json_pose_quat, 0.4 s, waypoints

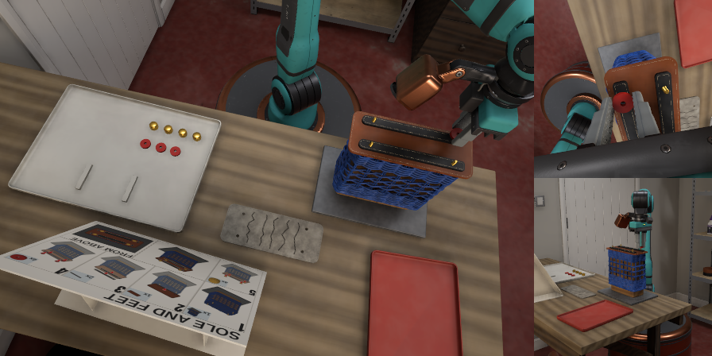R 455 270 273, 0 0 -100, 99 -17 0, 26. Base. Camera 823 -96 826, -41 2 -91, -6 100 5
{"arm": {"position": [0.455, 0.270, 0.273], "rotation": [0.000, -0.764, -0.645, 0.003], "gripper": 0.026}, "base": [0.000, 0.000, 0.000]}

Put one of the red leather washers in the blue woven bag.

{"arm": {"position": [0.456, 0.269, 0.261], "gripper": 0.000}}
